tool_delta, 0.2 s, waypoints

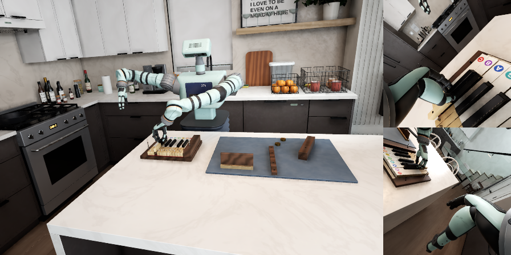R -437 329 1449, 0 100 0, -4 0 -100, 81, tips 13 -10 103, 20 89 104, 5 90 105. L -199 467 1194, 0 100 3, 97 1 -25, 6, tips 12 -30 105, 19 -48 105, 5 -49 105. Base. Camera 1450, -3 33 95, 100 8 0

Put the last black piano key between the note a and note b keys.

R499500500t500500499i500500500m500500500 L500499502500503499494t502488496i499507498m500505498 B500499500
